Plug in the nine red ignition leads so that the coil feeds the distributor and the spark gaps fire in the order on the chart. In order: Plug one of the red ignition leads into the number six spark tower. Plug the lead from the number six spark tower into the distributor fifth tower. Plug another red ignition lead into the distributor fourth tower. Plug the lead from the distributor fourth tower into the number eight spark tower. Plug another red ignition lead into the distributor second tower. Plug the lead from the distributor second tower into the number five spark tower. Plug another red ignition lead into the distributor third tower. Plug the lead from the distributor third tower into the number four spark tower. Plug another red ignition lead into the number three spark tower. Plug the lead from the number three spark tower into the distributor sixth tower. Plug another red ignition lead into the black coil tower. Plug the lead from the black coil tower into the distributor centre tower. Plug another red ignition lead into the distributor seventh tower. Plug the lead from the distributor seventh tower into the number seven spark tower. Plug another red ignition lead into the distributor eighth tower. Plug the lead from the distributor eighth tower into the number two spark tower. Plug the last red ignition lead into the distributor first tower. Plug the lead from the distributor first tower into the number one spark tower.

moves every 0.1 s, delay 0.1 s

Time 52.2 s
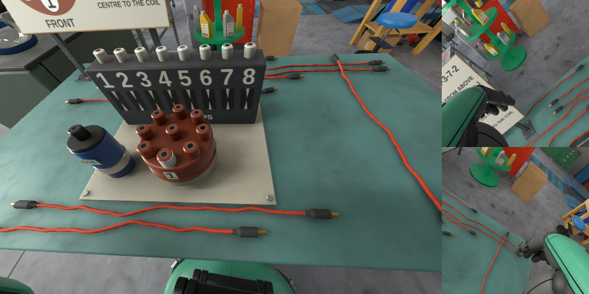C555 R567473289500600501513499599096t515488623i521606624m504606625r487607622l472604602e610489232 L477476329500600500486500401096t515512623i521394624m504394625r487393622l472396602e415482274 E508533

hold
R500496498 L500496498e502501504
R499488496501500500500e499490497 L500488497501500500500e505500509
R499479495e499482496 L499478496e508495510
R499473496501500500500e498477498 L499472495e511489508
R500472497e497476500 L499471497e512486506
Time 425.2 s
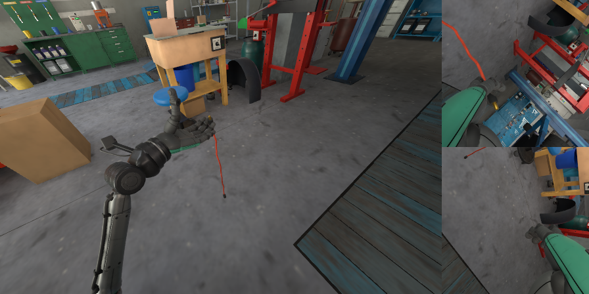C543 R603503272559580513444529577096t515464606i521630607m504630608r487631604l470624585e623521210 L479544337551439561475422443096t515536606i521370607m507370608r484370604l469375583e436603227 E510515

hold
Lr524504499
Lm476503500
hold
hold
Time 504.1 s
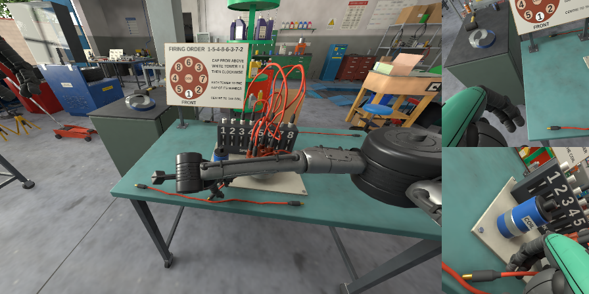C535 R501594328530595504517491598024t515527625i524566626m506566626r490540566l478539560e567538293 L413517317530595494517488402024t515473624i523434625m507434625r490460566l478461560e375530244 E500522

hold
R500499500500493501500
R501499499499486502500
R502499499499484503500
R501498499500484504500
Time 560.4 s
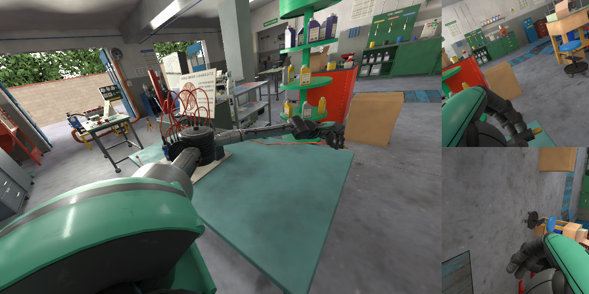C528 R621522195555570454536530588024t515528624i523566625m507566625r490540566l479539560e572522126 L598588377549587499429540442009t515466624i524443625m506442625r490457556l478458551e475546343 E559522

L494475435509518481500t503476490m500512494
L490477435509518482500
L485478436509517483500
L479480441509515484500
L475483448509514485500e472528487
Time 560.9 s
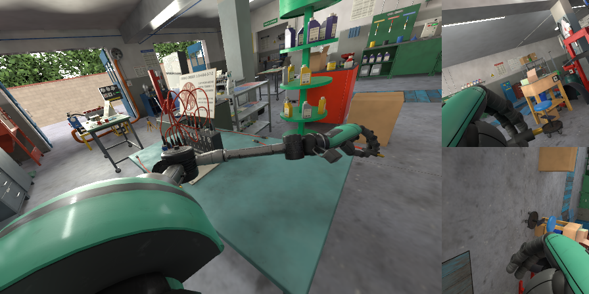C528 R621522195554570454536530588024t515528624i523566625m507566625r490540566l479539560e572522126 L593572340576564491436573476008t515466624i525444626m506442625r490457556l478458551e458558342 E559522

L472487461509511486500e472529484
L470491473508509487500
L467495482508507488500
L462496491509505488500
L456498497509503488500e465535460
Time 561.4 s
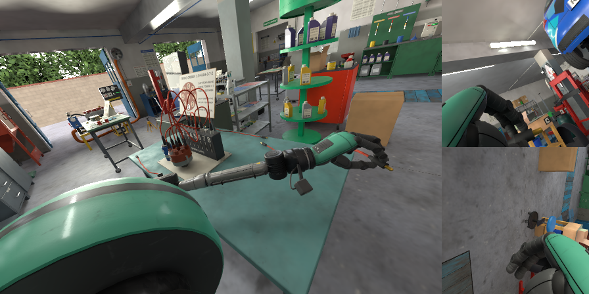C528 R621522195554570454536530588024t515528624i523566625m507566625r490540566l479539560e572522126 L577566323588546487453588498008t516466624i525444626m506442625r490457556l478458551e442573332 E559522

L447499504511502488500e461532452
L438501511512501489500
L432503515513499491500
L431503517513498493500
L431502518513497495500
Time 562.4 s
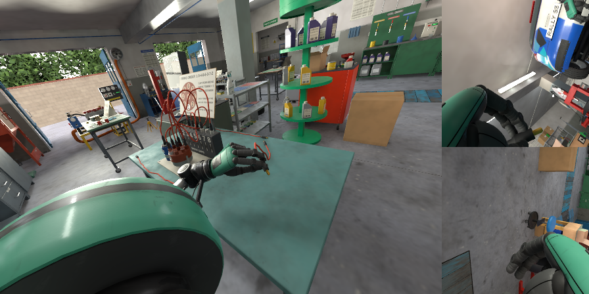C528 R621522195554570454536530588024t515528624i523566625m507566625r490540566l479539560e572522126 L511564336595530510468587537008t516466624i525444626m506442625r490457556l478458551e407585282 E559522

L430496513512488507500
L431495512513487508500
L431494512513485509500
L431494513512483510500
L432493515512481512500
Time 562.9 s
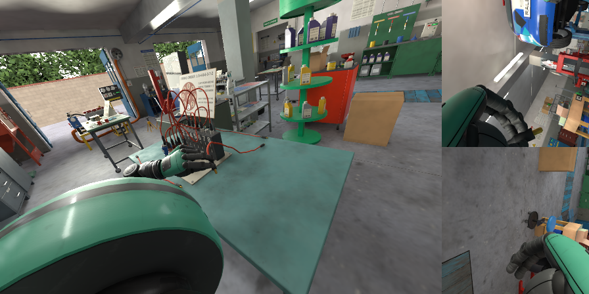C528 R621522195554570454536530588024t515528624i523566625m507566625r490540566l479539560e572522126 L475562343584537539447571546008t516466624i525444626m506442625r490457556l478458551e402578262 E559522

L434492518513480514500
L441492526513479515500e498492491
L451492536513478515500e500502504
L463494548514478516500e497501516
L474495558514479516500
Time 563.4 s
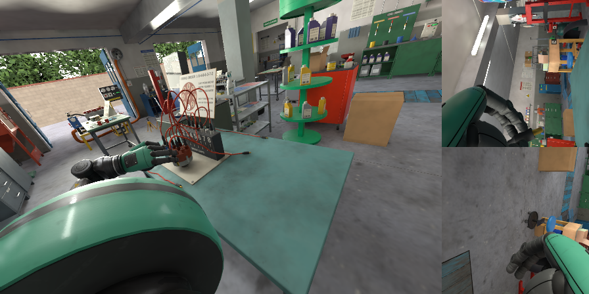C528 R621522195555570454536530588024t515528624i523566625m507566625r490540566l479539560e572522126 L444559358553542574417544534008t516466624i525444626m506442625r490457556l478458551e401574255 E559522

L485498565514480515500
L493502568514480515500
L499509568513481514500
L502516565512481514500
L502519551510484511500
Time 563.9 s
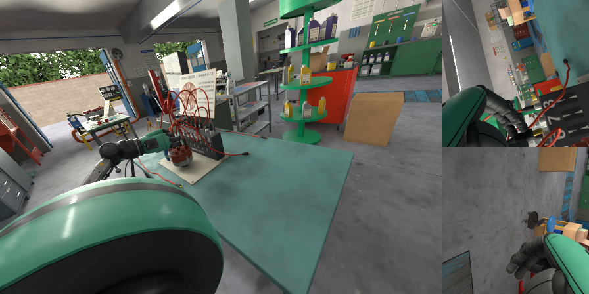C528 R621523195555570454536530588024t515528624i523566625m507566625r490540566l479539560e572522126 L439560389518533593402516513008t516466624i525444625m506442625r490457556l478458551e397569271 E559522

L501518532507489508500e502501516
L499512515504494504500e503505508
L498505505e502504502
L498502501t503478492
Lt502484495i497508497m499509495
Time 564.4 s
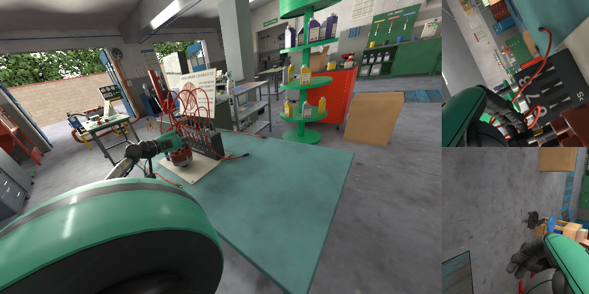C528 R621523195555570454536530588024t515528624i523566625m507566625r490540566l479539560e572522126 L439567405499524597400503498008t516466624i525444625m506442625r490457556l478458551e398569280 E559522

hold
hold
hold
L499500501
hold
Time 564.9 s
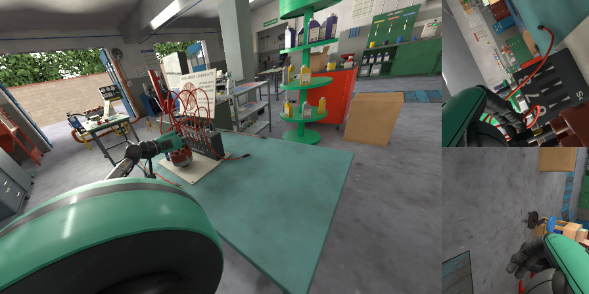C528 R621523195555570454536530588024t515528624i523566625m507566625r490540566l479539560e572522126 L439567405499524597400503498008t516467624i523444625m506442625r490457556l478458551e398569280 E559522

hold
L500499500
hold
hold
hold
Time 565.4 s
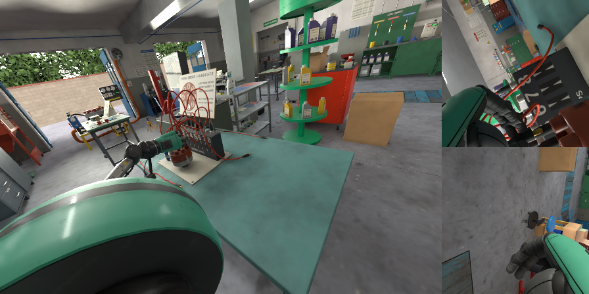C528 R621523195555570454536530588024t515528624i523566625m507566625r490540566l479539560e572522126 L438567405498524597400503498008t516467624i523444625m506442625r490457556l478458551e398569280 E559522

Lt501482494i499508497m500508496
L499501500498500500500
L499502499495499501500e497493501
L498503498492499501500
L498503498491500501500e498493505
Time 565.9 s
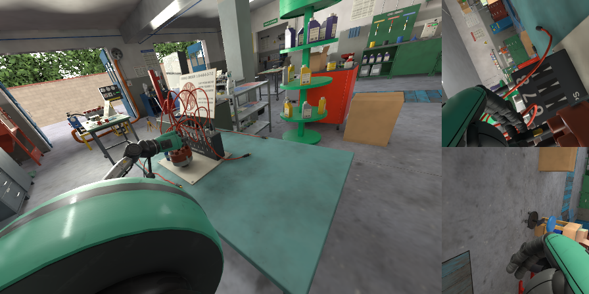C528 R621522195555570454536530588024t515528624i523566625m507566625r490540566l479539560e572522126 L438568405498529596400502497008t515466624i524444625m506442625r490457556l478458551e397568280 E559522

L498502499493500500500
L499502500e502504503
L499503500e503508500
L500504500e505511502
L500505500e503507500
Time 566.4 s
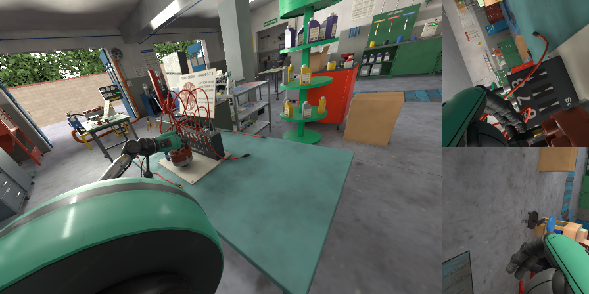C528 R621522195555570454536530588024t515528624i523566625m507566625r490540566l479539560e572522126 L437569405498536593400502497008t515466624i524444625m506442625r490457556l478458551e397567281 E559522

L500505500e502505499
L499504500e501502500
Lt502482493m499510496e501502500
Lt502479492i498509496m499511495
Lt503477491i498511496m499512494
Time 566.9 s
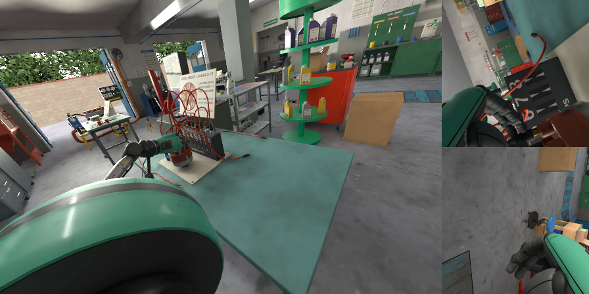C528 R621523195554570454536530588024t515528624i523566625m507566625r490540566l479539560e572522126 L437571405498536593400502497008t515466624i524444625m506442625r490457556l478458551e398570282 E559522

Lt503476490
Lm500513494
L499502500499500500500t504471487i496514494m500516492
L499504501498500499500t504469486i496515493
L499506501497500498500m499517491
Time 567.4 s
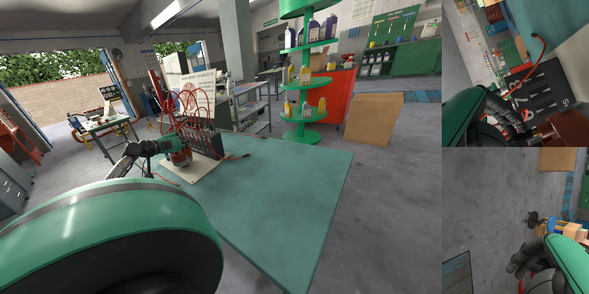C528 R621523195554570454536530588024t515528624i523566625m507566625r490540566l479539560e572522126 L437571405498537593400502497007t515465624i523444625m506442625r490457556l478458551e398570282 E559522

L499508501496500496500
L499507502
L500505501498500498500
hold
hold
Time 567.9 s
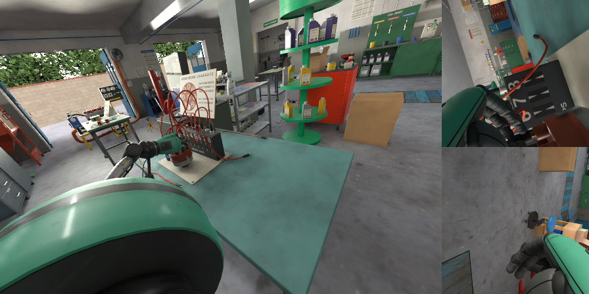C528 R621523195554570454536530588024t515528624i523566625m507566625r490540566l479539560e572522126 L437573405499540592400507496006t512465624i522446625m501443625r490457556l478458551e399571282 E559522

L499506502498500499500
L499508502496500497500
L499510502496500497500t507469485m505517490
L499511503496500497500
hold
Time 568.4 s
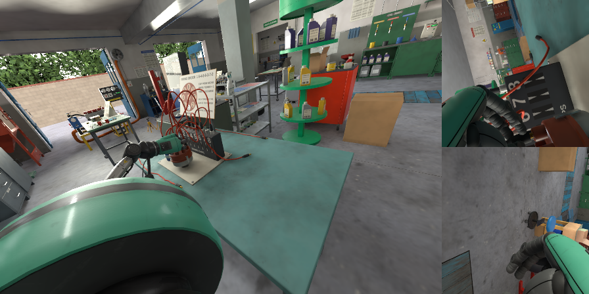C528 R621523195554570454536530588024t515528624i523566625m507566625r490540566l479539560e572522127 L437574405501543590401510496006t511465623i522446624m500442625r490457556l478458551e399571283 E559522

hold
Li498512495m505519489
L499509503
hold
Lt509470486m498518491
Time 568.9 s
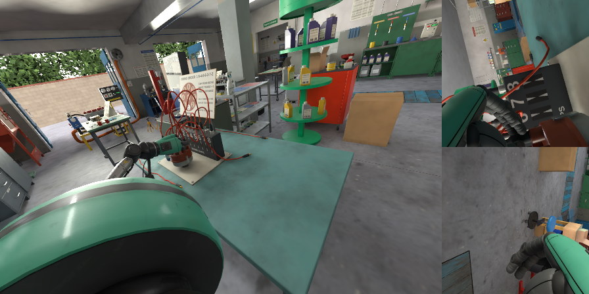C528 R621523195554570454536530588024t515528624i523566625m507566625r490540566l479539560e572522126 L437575405501544590401511496006t511465623i522446624m508441625r490457556l478458551e399571283 E559522

Lm496516492
L498508503498500499500
L498508503t512469486i499512495m499518491
L498508503
Lm502520489
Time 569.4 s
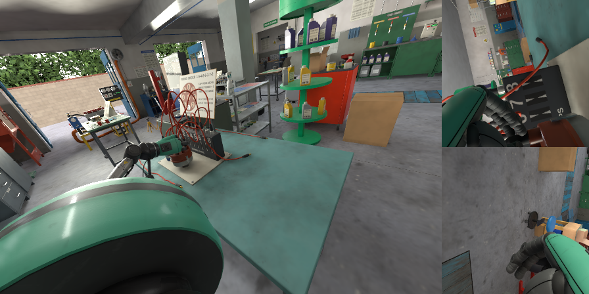C528 R621523195554570454536530588024t515528624i523566625m507566625r490540566l479539560e572522127 L437575405502545589401512496005t508464623i522447624m503441625r490457556l478458551e399571283 E559522

hold
Lt516469486
hold
Lm499519490
L499505503501499503500
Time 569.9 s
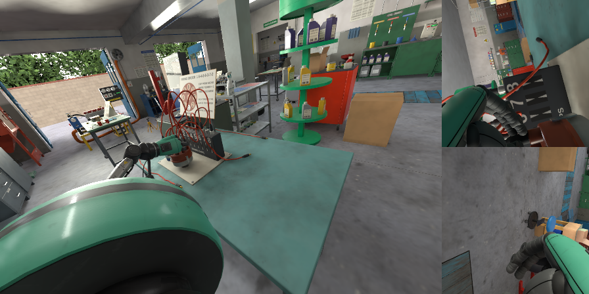C528 R621523195554570454536530588024t515528624i523566625m507566625r490540566l479539560e572522127 L437575405502545589401512497005t509464623i523448624m507441625r490457556l478458551e399572284 E559522

L500503503504499506500t516469485
L500499503506499507500
L500498502506500506500
L500498502505500504500t513471486
Lt507477490i498510496
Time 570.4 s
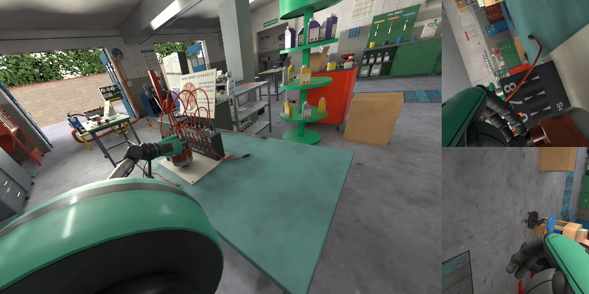C528 R621523195555570454536530588024t515528624i523566625m507566625r490540566l479539560e572522126 L437575404498538593400502497000t517461622i523448624m500443624r490457556l478458551e399571281 E559522

Lt501477489i498511495m505512494
Lt501476489m505512494
Lt502475488i498512494m504513493
hold
hold
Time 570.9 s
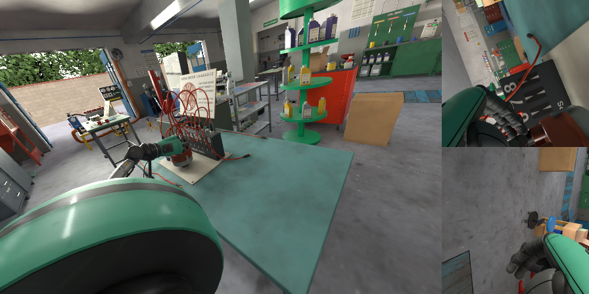C528 R621523195555570454536530588024t515528624i523566625m507566625r490540566l479539560e572522126 L437574404497537593400502496000t518461622i523448624m505443625r490457556l478458551e399571281 E559522

L500500503
hold
hold
L500501501500500500500
hold
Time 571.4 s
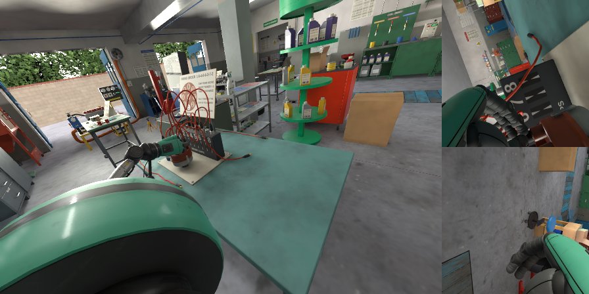C528 R621523195555570454536530588024t515528624i523566625m507566625r490540566l479539560e572522126 L437574404497537593400502496000t518461622i524448624m506443625r490457556l478458551e399571281 E559522

Lt501476489i497510495
Lt500483492i498506497m500510495r500500501
Lt500487495i499504498m500508496r500501501l500501501
Lt500491496i499501499m500505497r500501502
Lt499500500i500494501m500499500r500502504l501502503
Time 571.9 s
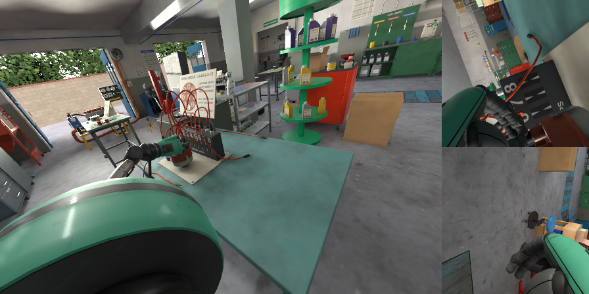C528 R621523195555570454536530588024t515528624i523566625m507566625r490540566l479539560e572522126 L437574404497537593400502496000t517459622i523450623m506444624r490457557l478459551e399571281 E559522

Lt498509502i501488502m500493501r500502508l501502505
Lt498512503i502487502m500492502
Lt497514503i500491502m500491502
Lt498510501i500496500m500496500r500500502l500500502
Lt499502500i499499500m500499500r500500502
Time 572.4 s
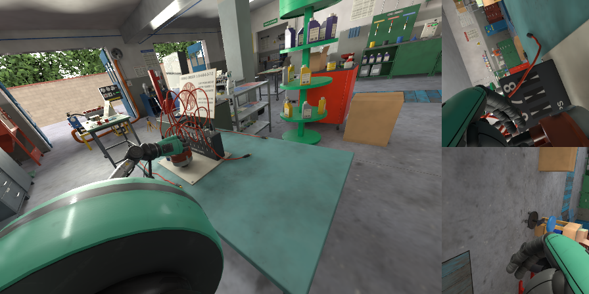C528 R621523195555570454536530588024t515528624i523566625m507566625r490540566l479539560e572522126 L437575404497537593400502496019t515470625i524436625m506436625r490460564l479461556e399571281 E559522

L500499499l500500502
L500495491501500498500t500498500
L500491480503499496500l501500502
L506490474506496489500
L516493475508494481500i500499500m500499500
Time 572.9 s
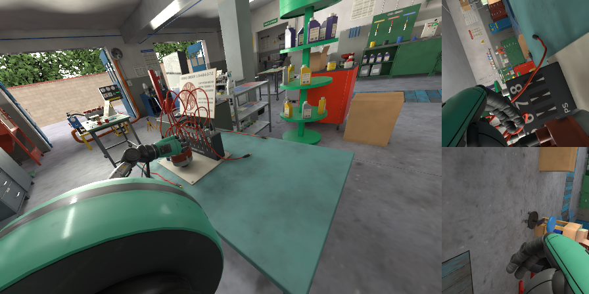C528 R621523195555570454536530588024t515528624i523566625m507566625r490540566l479539560e572522126 L437573400498535594400505496022t514472625i524435625m506435625r490460566l479461559e399572276 E559522

L523498482508493476500t501501500i500498500
L526501492507493474500
L528504499505493474500
L529505502504492474500
L531505504502492474500
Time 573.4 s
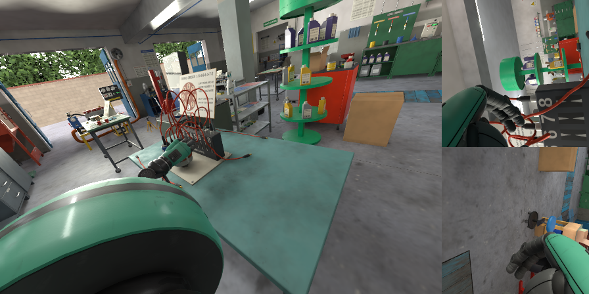C528 R621523195555570454536530588024t515528624i523566625m507566625r490540566l479539560e572522126 L449571393497524597412546486024t515473625i524434625m506434625r490460566l479461560e409588265 E559522

L532505505501493474500e495496511
L532506506499493474500e493493520
L531507507497492473500e500500525
L532507508494491474500e508508528
L532506508492491475500e516514530
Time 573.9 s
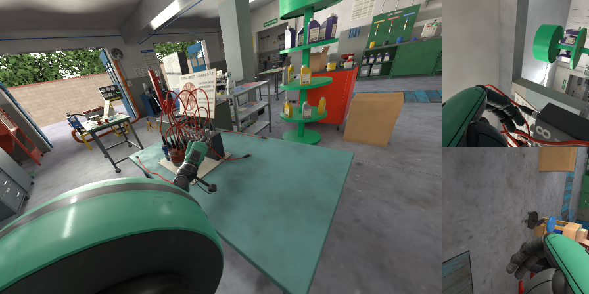C528 R621523195555570454536530588024t515528624i523566625m507566625r490540566l479539560e572522126 L467575396495528596451583474024t515473625i524433625m506434625r490460566l479461560e410589272 E559522

L532505509489491477500
L532505509487492478500
L532505509485492479500
L531505510483493480500
L529505510481493481500e531507534
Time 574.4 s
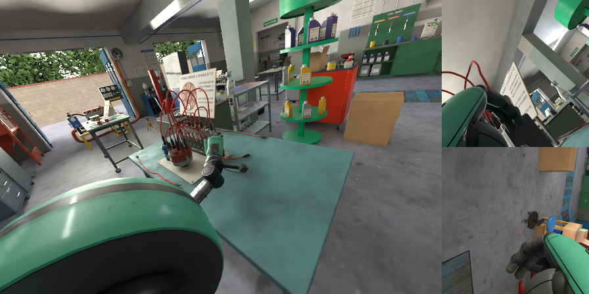C528 R621522195555570454536530588024t515528624i523566625m507566625r490540566l479539560e572522126 L484579401497551586493586449024t515473625i524433625m506434625r490460566l479461560e421597289 E559522

L528505509479494483500e533504534
L526506508478494484500e535503532
L524508508477495485500e536501530
L522510509476496487500
L520511508475496488500
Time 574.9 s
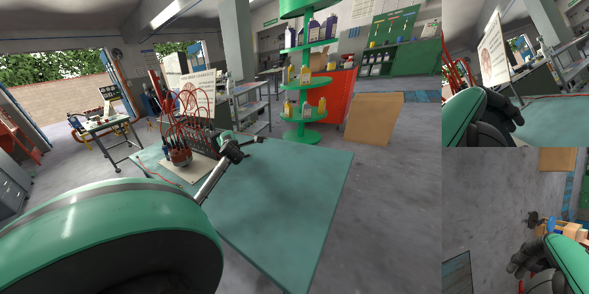C528 R621523195555570454536530588024t515528624i523566625m507566625r490540566l479539560e572522126 L499585405509579560522557421024t515473625i524433625m506434625r490460566l479461560e440600306 E559522

L516516507475496490500
L514521507475496491500
L510521506478497494500
L506516504484498496500
L502509502492499498500
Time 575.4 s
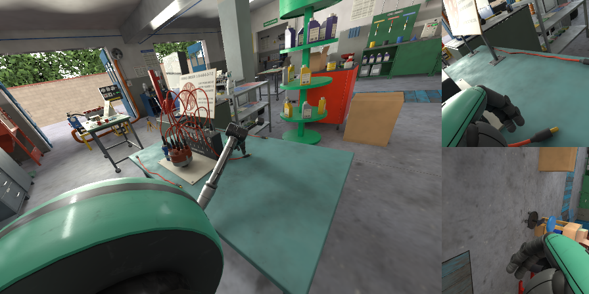C528 R621523195555570454536530588024t515528624i523566625m507566625r490540566l479539560e572522126 L507594407519595525534518407024t515473625i524433625m506434625r490460566l479461560e457597317 E559522

hold
hold
L500499499500500500500
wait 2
Le489494505
Le479488510
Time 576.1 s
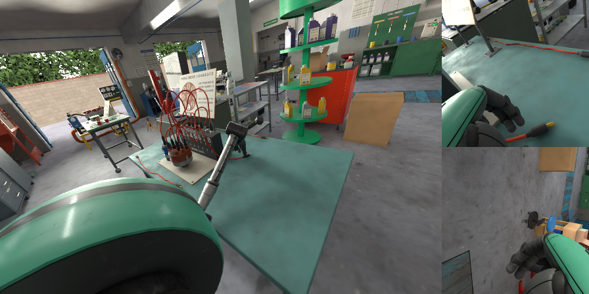C528 R621523195554570454536530588024t515528624i523566625m507566625r490540566l479539560e572522126 L508596407521596518535510407024t515473625i524433625m506434625r490460566l479461560e459596318 E559522

L499500501e475485512
Le476483512
Le481485509
hold
hold
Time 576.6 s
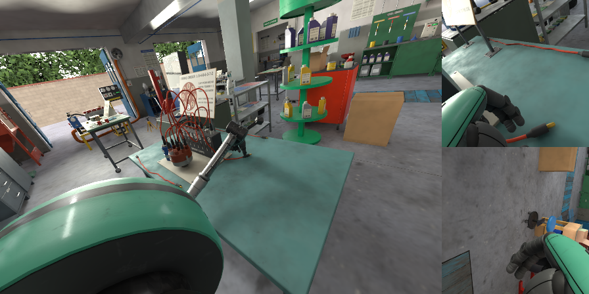C528 R621523195555570454536530588024t515528624i523566625m507566625r490540566l479539560e572522126 L508597407520596518535510407024t515473625i524433625m506434625r490460566l479461560e448589323 E559522

hold
L502504505500502500500
L504508511500503500500
L504510514500504500500
L504510513500503500500
